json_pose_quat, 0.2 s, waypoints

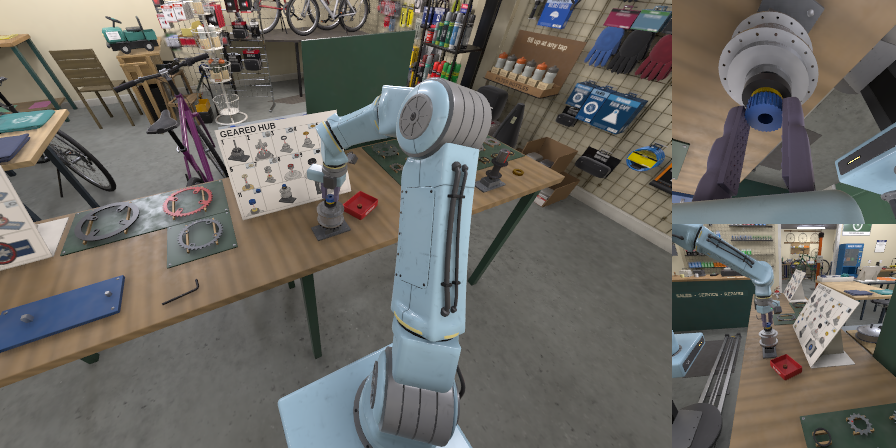R 571 -94 147, 0 1 -100, -73 -69 -1, 26. Camera 14 151 641, 65 -29 -71, -41 -91 0
{"arm": {"position": [0.571, -0.094, 0.147], "rotation": [0.004, -0.919, 0.395, 0.003], "gripper": 0.026}}

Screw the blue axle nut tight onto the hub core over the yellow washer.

{"arm": {"position": [0.569, -0.089, 0.146], "rotation": [0.005, -0.816, 0.578, 0.004], "gripper": 0.000}}
